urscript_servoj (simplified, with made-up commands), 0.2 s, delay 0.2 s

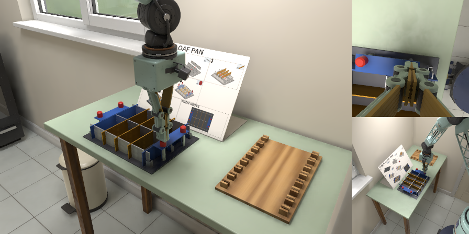R joints 27 37 115 1 28 62, 644 -309 100, 1 0 -100, -100 1 -1, 0. Torso joints 149. Base. Camera 105 -791 542, 69 55 -47, 62 -78 -1
servoj([0.4709, 0.6411, 2.0096, 0.0172, 0.4860, 1.0902])
rq_move(255)
set_torso([0.149])
set_base([0.000, 0.000, 0.0000])

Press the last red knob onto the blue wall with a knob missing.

servoj([0.4696, 0.6331, 2.0078, 0.0074, 0.4966, 1.1008])
rq_move(209)
set_base([0.000, 0.000, -0.0005])
